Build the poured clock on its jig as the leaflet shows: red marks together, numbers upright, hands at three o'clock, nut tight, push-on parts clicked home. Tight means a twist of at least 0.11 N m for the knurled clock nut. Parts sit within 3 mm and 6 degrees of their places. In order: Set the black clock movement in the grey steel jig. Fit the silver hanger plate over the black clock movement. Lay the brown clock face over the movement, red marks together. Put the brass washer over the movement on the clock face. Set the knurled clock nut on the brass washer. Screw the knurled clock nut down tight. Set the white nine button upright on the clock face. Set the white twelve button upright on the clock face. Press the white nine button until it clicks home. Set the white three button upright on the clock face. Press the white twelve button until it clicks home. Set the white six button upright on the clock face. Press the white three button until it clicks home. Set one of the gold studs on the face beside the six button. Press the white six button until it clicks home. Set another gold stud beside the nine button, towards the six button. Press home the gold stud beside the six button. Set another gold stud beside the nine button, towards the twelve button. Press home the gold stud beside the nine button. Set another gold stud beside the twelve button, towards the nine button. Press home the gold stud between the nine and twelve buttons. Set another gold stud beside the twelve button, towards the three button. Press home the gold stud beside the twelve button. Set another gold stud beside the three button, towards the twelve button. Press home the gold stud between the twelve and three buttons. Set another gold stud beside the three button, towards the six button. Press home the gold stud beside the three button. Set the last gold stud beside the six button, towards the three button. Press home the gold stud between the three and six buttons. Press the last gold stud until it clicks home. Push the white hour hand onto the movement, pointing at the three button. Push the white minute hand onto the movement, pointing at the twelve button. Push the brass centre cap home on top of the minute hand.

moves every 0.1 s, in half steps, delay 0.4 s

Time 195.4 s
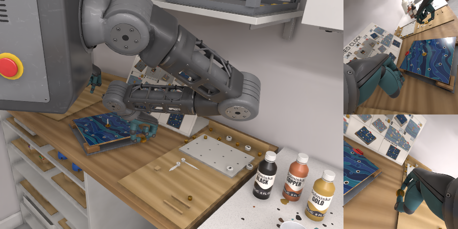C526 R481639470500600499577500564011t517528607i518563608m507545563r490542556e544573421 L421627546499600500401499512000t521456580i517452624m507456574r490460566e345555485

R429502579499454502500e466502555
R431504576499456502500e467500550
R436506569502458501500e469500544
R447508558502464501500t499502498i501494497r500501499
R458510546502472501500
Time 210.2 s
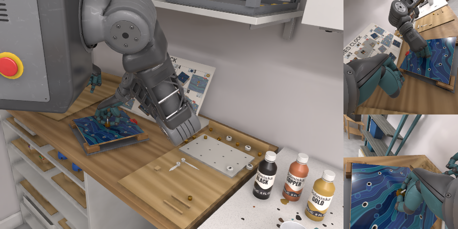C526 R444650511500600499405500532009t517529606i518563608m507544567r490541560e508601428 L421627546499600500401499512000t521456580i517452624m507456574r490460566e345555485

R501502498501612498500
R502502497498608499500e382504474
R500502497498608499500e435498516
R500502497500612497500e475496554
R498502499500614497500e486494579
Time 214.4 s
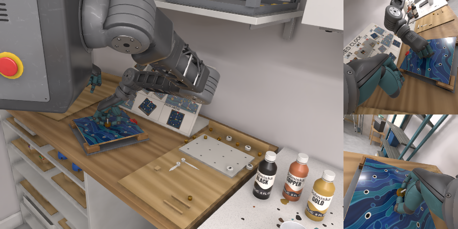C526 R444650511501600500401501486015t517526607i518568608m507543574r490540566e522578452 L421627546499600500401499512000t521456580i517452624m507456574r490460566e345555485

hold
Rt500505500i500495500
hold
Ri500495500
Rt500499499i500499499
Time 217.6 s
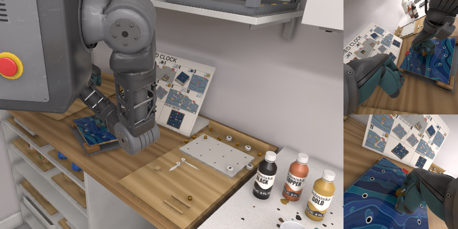C526 R444650510500600501589500546010t516529607i518564608m507545563r490543555e480607428 L421627546499600500401499512000t521456580i517452624m507456574r490460566e345555485

Rt500497500i500502500
Rt500497500i500503500
Ri500502500
hold
R500500500497472500500
R502500501499428502500m500499503r500499503
R506502502500396500500m500500506r500498506e618490483
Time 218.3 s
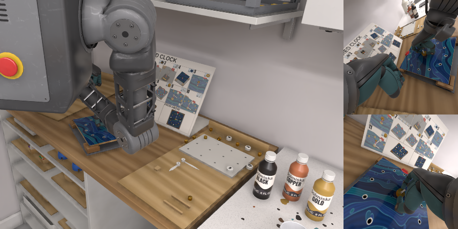C526 R444650510500600501589499545014t516527607i518566608m507545563r490543555e480607428 L421627546499600500401499512000t521456580i517452624m507456574r490460566e345555485

R504502501500386500500m500500506r500497507
R500500503500386500500t501500500m500500506r500498506
R498500503499386502500m500499505r500500504e620450510
R499500502499384502500
R500498503500384503500
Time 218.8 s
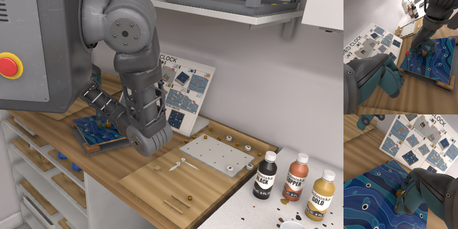C526 R444650511500600500563500577015t516526607i518567608m507544566r490542558e493606426 L421627546499600500401499512000t521456580i517452624m507456574r490460566e345555485

R497498500500390503500m500500501r500500501
R499500502499400502500r500500501
R498498503499406502500m500500501
R498498503499412502500r500500501e519440564 L500500500
R498498503499416502500
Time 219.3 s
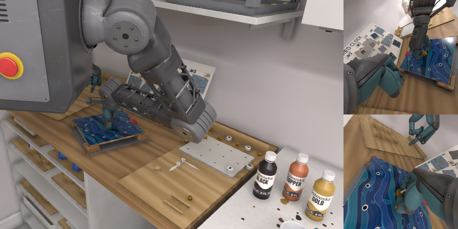C526 R444650511501600500468501595014t517526607i518567608m507543573r490540564e521593429 L421627546499600500401499512000t521456580i517452624m507456574r490460566e345555485

R500500503499416502500
R497498500499412502500
R496498499499406502500
R496500499499398502500
R496500499499396502500
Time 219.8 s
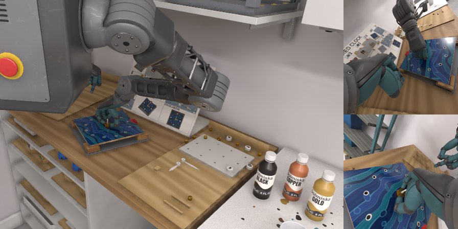C526 R444650511501600500409501541014t517526607i518567608m507543574r490540566e529578444 L421627546499600500401499512000t521456580i517452624m507456574r490460566e345555485

R497498500500426500500
R498498499500468500500
hold
R501502498
Rt500505500i500495500
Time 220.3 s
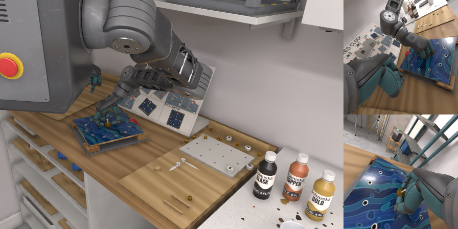C526 R443650511500600500408500460015t517526607i518567608m507543574r490540566e516577457 L421627546499600500401499512000t521456580i517452624m507456574r490460566e345555485

hold
Ri500495500
Rt500500499i500499499
Rt501503498i501496498m500500498r500500498
Rt500506497i501494497m500500497r500500497
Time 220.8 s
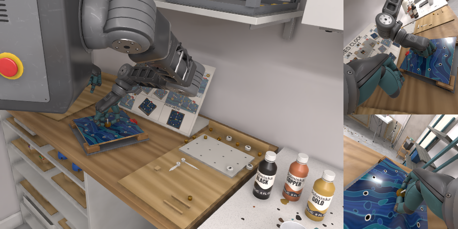C526 R443650511500600500415500447014t517526607i518566608m507543574r490540566e513576460 L421627546499600500401499512000t521456580i517452624m507456574r490460566e345555485

R502500501500504500500i501494497m500500497
R502500501500540500500t500507498i501493497m500500497r500500497e533498480
R502502501501582498500m500500497r500500497
R504500501500602500500m500500497
R503500500500602500500m500500497r500500497
R503500500500596500500
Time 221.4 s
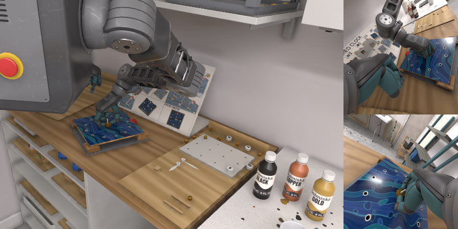C526 R443650511500600500410500456010t517529606i518564608m507543571r490540563e516576458 L421627547499600500401499512000t521456580i517452624m507456574r490460566e345555485

R503500500502590501500t502506498m500500497r500501497e533512450
R503500500502584501500
R501502498502584501500
R500502500500586500500m500501498r500501498
R500500500500592500500
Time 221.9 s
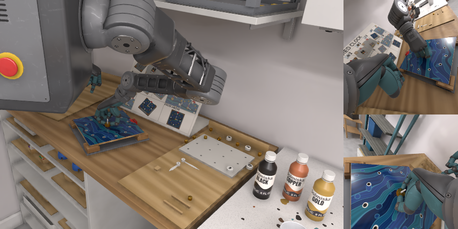C526 R444650511501600499405501532009t516529607i518564608m507543567r490541559e528577447 L421627546499600500401499512000t521456580i517452624m507456574r490460566e345555485

R500500500500602500500
R500500500502610501500
R500500500501614498500
R500500500501616498500
R498500499501616498500e379552495
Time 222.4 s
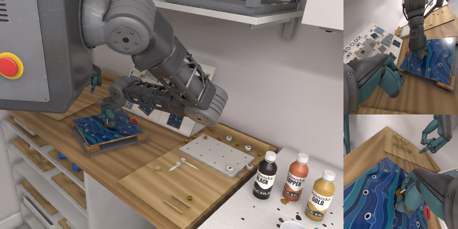C526 R444650511500600499454501589010t517529607i518563608m507544563r490542556e527586435 L421627546499600500401499512000t521456580i517452624m507456574r490460566e345555485

R498500499498616499500
R498500499498616499500
R498500499498602499500
R498500499500562497500
hold
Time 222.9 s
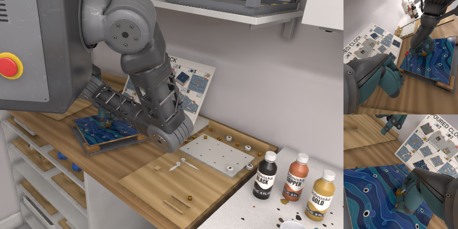C526 R444650510499600501550500587010t517529607i518563608m507544563r490542556e503603427 L421627546499600500401499512000t521456580i517452624m507456574r490460566e345555485

hold
hold
Rt501504498i500496499r500501500
Rt500501500i500499500r500501500
Rt500498500i500501500r500499500
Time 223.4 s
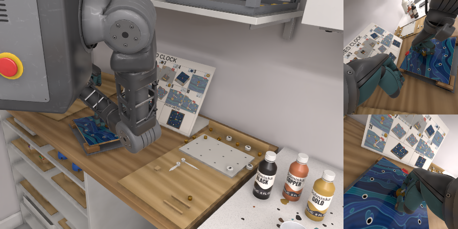C526 R444650510500600501589500545010t517529607i518563608m507544563r490542556e481606429 L421627546499600500401499512000t521456580i517452624m507456574r490460566e345555485

Rt500496500i500503499r500499500
hold
Ri500502500
R499500502500488500500t500501500i500502501m500499503r500499503e518498503
R500500503500448500500t500501500m500500506r500499505
R503500502500408500500m500499507r500499508
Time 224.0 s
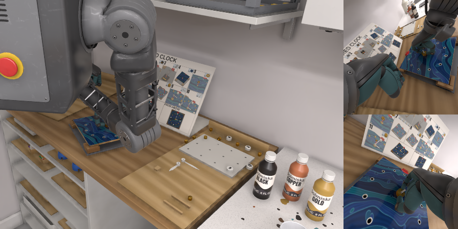C526 R444650510500600500589500546013t517527607i518565608m507544563r490542556e481606429 L421627546499600500401499512000t521456580i517452624m507456574r490460566e345555485

R504502501500388500500m500500506r500499506e625478486
R502500501500384500500t500500499m500500505r500500504
R500498503500384500500r500500502
R499500502499384502500r500500502e611442515
R499500502499386502500
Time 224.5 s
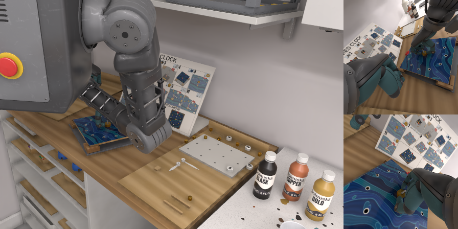C526 R444650511500600500570500572015t517526607i518567608m507544569r490541561e492606428 L421627546499600500401499512000t521456580i517452624m507456574r490460566e345555485

R500498503499388502500
R499498502499398502500
R498498503500406503500m499500501
R498498503500412503500
R500498503499416502500e510442563
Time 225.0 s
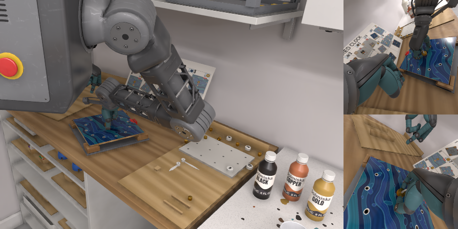C526 R444651511501600500476501597015t517526606i518567608m507544573r490540566e520593430 L421627546499600500401499512000t521456580i517452624m507456574r490460566e345555485

R500498503499418502500
R498498503499414502500
R494500498499410502500
R496498499499406502500
R497498500499398502500
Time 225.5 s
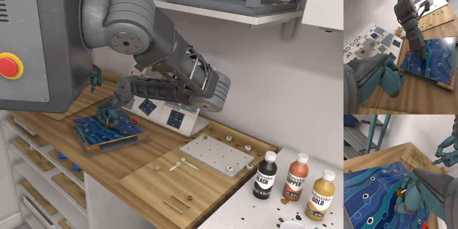C526 R444651511501600500412501548015t517526606i518567608m506544574r490540566e530578444 L421627546499600500401499512000t521456580i517452624m507456574r490460566e345555485

R497498500500406500500
R497500498500442500500
hold
hold
R502500501
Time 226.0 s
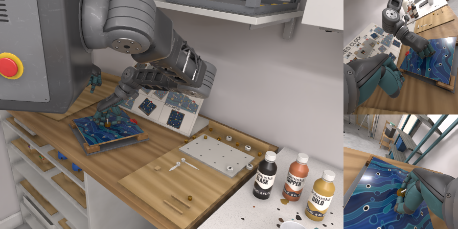C526 R444650511500600500405500470015t517526606i518567608m506544574r490540566e519575457 L421627546499600500401499512000t521456580i517452624m507456574r490460566e345555485

hold
Rt501503500i500496499
Rt500505500i500494499
Ri500495500
Rt500499500i500499500
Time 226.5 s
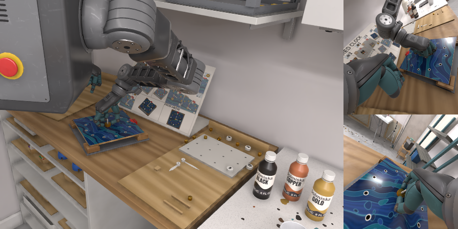C526 R443650511500600500415500447015t517526606i518567608m506544574r490540566e514575461 L421627546499600500401499512000t521456580i517452624m507456574r490460566e345555485

Rt500501499i500498498m500500499r500500499
Rt500504498i501495497m501500497r500500497
R500500500500502500500t500506498i501494497
R502500501500536500500m500500497r500500497e529498482
R500500503500578500500t501506498i501494498m500500497r500500497
R504500501500600500500i501494498m500500497
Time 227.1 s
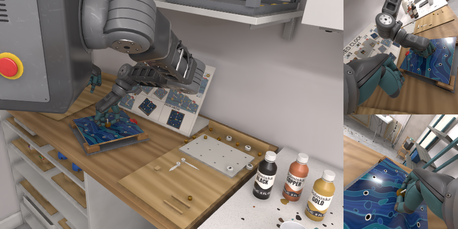C526 R443650511500600500415500447012t517528606i517565608m506543574r490540566e514575461 L421627546499600500401499512000t521456580i517452624m507456574r490460566e345555485

R502500501500598500500m500500497r500500497
R502502501500592500500
R503502500502586501500m500500497r500501497
R501500498502580501500e522518457
R501500498500580500500
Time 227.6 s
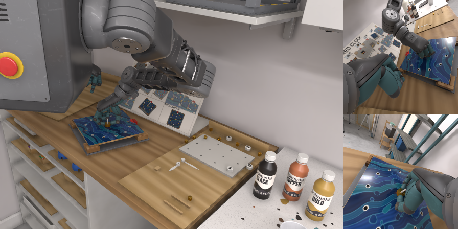C526 R444650511501600500401501488009t517529606i518564607m506544569r490540561e523575454 L421627546499600500401499512000t521456580i517452624m507456574r490460566e345555485

R500502500500582500500m500501497r500501498
R500502500502584501500
R500502500502594501500
R500502500500606500500
R500500500500614500500
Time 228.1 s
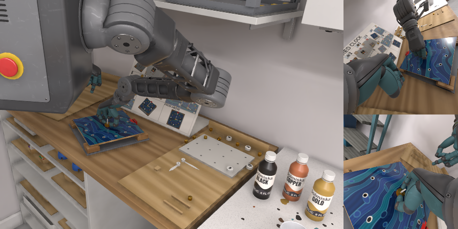C526 R444650511501600499419501559009t517530606i518564608m506544566r490541558e530578442 L421627546499600500401499512000t521456580i517452624m507456574r490460566e345555485

R500500500500616500500
R500500500501616498500e387558491
R500500500500616497500
R500500500500616497500
R498502499498614499500e371520519
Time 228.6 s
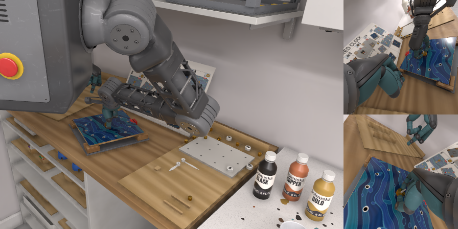C526 R444650511500600499491501600010t517530606i518564608m506545563r490542556e519594431 L421627546499600500401499512000t521456580i517452624m507456574r490460566e345555485

R498500499498584499500
R500500500498540499500
hold
hold
R500500500498500499500i501495498r500501500
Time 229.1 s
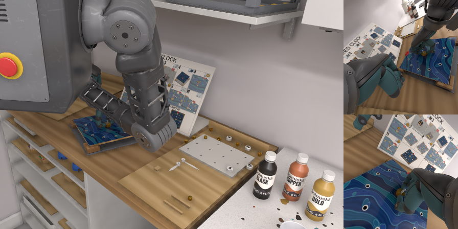C526 R444650510499600500580501560010t517529606i518563607m506545563r490542556e489605430 L421627546499600500401499512000t521456580i517452624m507456574r490460566e345555485

Rt500502499i500498499
Rt500499500i500501500r500499500
Rt500497500i500503500r500499500
Rt500496501i500503500
Rt500497500
Rt500499500m500500501
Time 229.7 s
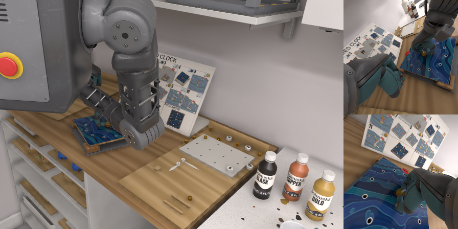C526 R444650510500600500589500545010t517529607i518564608m506545563r490543556e484605432 L421627546499600500401499512000t521456580i517452624m507456574r490460566e345555485

R500502503500468500500m500499505r500499505
R502502504500424500500m500498507r500499507
R506500502500394500500i500501500m500499507r500499508e620482487
R503500500500386500500m500500506
R500500503500386500500
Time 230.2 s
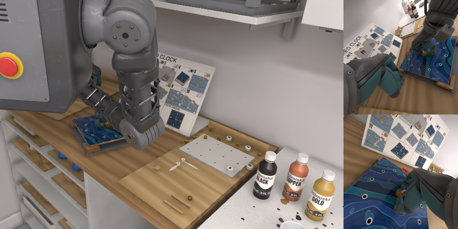C526 R444650510500600500589500547015t517525607i518567608m506545563r490542556e484605432 L421627546499600500401499512000t521456580i517452624m507456574r490460566e345555485

R499500502500384500500r500500501e614444508
R499498502500384503500m500500501r500500501
R500498503500384503500m500500501
R499498502499392502500r500500501
R499498502499402502500
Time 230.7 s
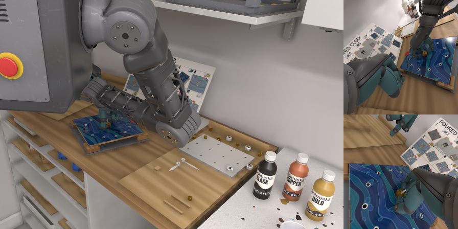C526 R444651511501600500517500599015t517526607i518568608m506543573r490540565e509600429 L421627546499600500401499512000t521456580i517452624m507456574r490460566e345555485

R498498503499410502500
R498498503500418503500e514438561
R499498504499422502500
R500498503499424502500
R497500500499418502500
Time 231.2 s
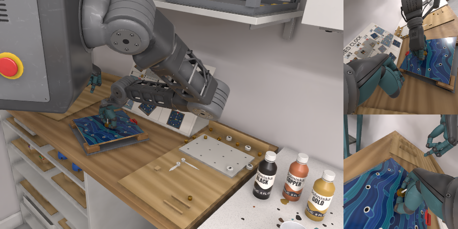C526 R444651511501600500430501571015t517526607i518568608m506543574r490540566e529583438 L421627546499600500401499512000t521456580i517452624m507456574r490460566e345555485

R496500499499414502500
R497498500499406502500
R497498500500396500500
R497498498500412500500
R497498498500452500500
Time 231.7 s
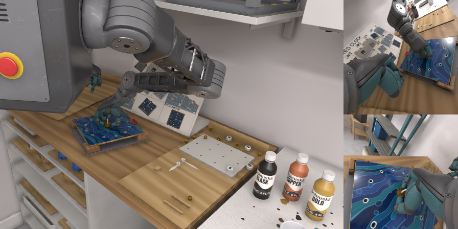C526 R444651511501600500400501509015t517526607i518568608m506543574r490540566e528573451 L421627546499600500401499512000t521456580i517452624m507456574r490460566e345555485

hold
hold
hold
Rt500505500i500495500
hold
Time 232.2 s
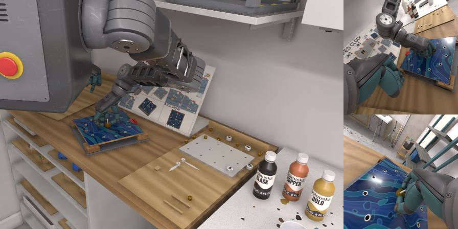C526 R443650511500600500415500447015t517526607i518568608m506543574r490540566e514574461 L421627546499600500401499512000t521456580i517452624m507456574r490460566e345555485

Ri500495500
Rt500499499i500499499
Rt500501498i500497498m500500499r500500499
Rt501504497i501495497m500500497r500500497
R502502501500524500500t501506498e519496492
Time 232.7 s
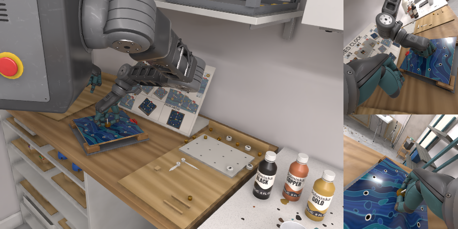C526 R443650511500600500415500447010t517529607i517565608m506543574r490540566e514574461 L421627546499600500401499512000t521456580i517452624m507456574r490460566e345555485

R502502504500564500500t501506498i501494498m500500497r500500497
R504500501500594500500m500500497r500500497
R503500500500598500500m500500497
R503500500502594501500m500500497r500500497
R502500501502586501500
R503500500500580503500t500505498m500500497r500501497
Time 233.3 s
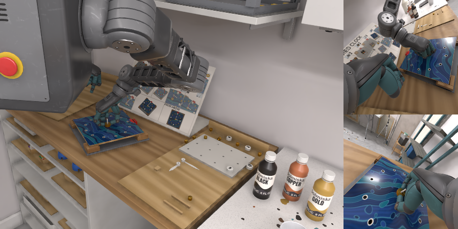C526 R443651511501600500406501465009t517529606i518564607m507543571r490540563e518573459 L421627547499600500401499512000t521456580i517452624m507456574r490460566e345554485

R500500500499578502500e514526458
R501502498500580500500
R500502500500582500500m500501498r500501498
R500502500500588500500
R500500500500600500500
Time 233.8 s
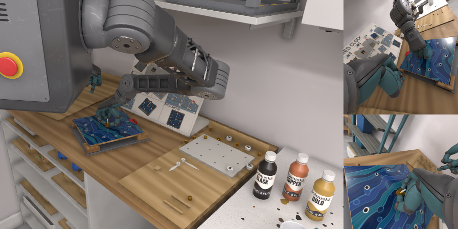C526 R444650511501600500409500542009t518530606i518564608m507543567r490541559e531573447 L421627546499600500401499512000t521456580i517452624m507456574r490460566e345555485

R501500498501610498500
R500500500501614498500
R500500500501614498500e401562486
R500500500501612498500
R500500500501612498500
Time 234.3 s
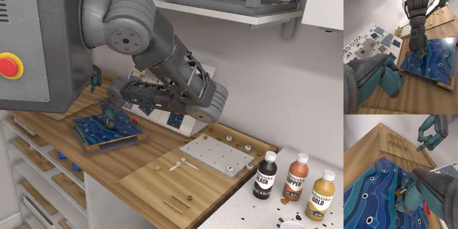C526 R444650511500600499463501593010t517530606i518564608m507544564r490542556e526587435 L421627546499600500401499512000t521456580i517452624m507456574r490460566e345555485

R500500500498612499500e378532513
R498500499498590499500
R500500500498548499500
hold
hold
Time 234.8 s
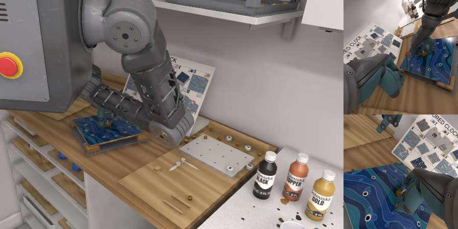C526 R444650510499600501557500582010t517529607i518563608m507544564r490542556e501602431 L421627546499600500401499512000t521456580i517452624m507456574r490460566e345555485

hold
Rt501503499i501497499
Rt500499500i500499500
Rt500498500i500502500
Rt499496500i499504500
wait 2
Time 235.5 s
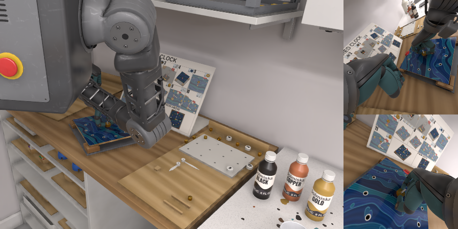C526 R444650510499600501585500553010t517529607i518563608m507544564r490542556e488604433 L421627546499600500401499512000t521456580i517452624m507456574r490460566e345555485

R500500500498476499500t501500500m500499503r500499503
R500500503500434500500m500500506r500499505
R503502502500402500500m500500506r500498506e609476491
R503502500500390500500m500500506r500499506
R500500503500388500500m500500504
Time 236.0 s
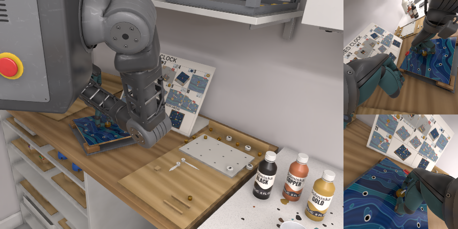C526 R444650510499600500584500553016t516525607i517567608m507544564r490542556e488604433 L421627546499600500401499512000t521456580i517452624m507456574r490460566e345555485

R499498502500388500500m500500503r500500503e607442507
R500498503500388503500m500500502r500500502
R500498503499388502500
R499500502499394502500
R496498502500406503500e543428552
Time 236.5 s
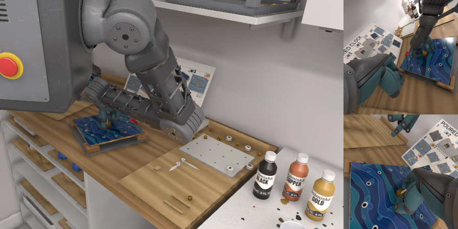C526 R444651511501600500514500599015t517526607i517567608m507544572r490540564e511598431 L421627546499600500401499512000t521456580i517452624m507456574r490460566e345555485

R498498503500414503500
R500498503499420502500
R500498503499424502500m500500501
R499500502499426502500
R498500503499420502500
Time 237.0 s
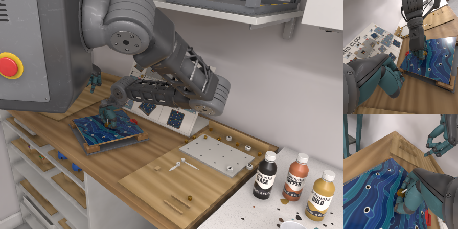C526 R444651511501600500431501572015t517526607i517567608m507544574r490540566e530581440 L421627546499600500401499512000t521456580i517452624m507456574r490460566e345555485

R497500500499414502500
R496496499499408502500
R495498496500400500500
R496498499500408500500e432494554
R497500500500444500500
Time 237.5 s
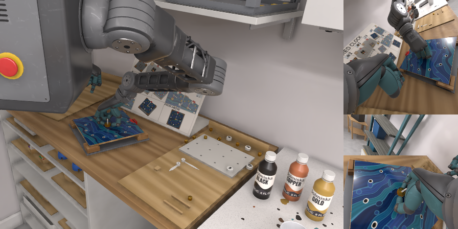C526 R444651511501600500401501511015t517526607i517567608m507544574r490540566e528572451 L421627546499600500401499512000t521456580i517452624m507456574r490460566e345555485

hold
hold
hold
Rt501505500i501495500
hold
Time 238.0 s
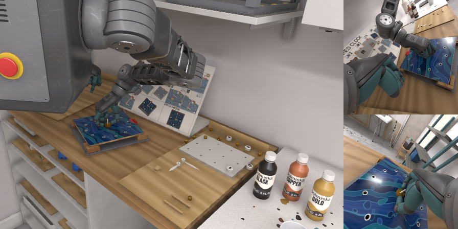C526 R443650511500600500415500447015t517526607i517568608m507544574r490540566e515571463 L421627547499600500401499512000t521456580i517452624m507456574r490460566e345555485

Ri501495500
Rt500499499i500499499
Rt500501498i500497498m500500499
Rt500504497i501495497m500500497r500500497
R502500501500516500500t500506498i501494498
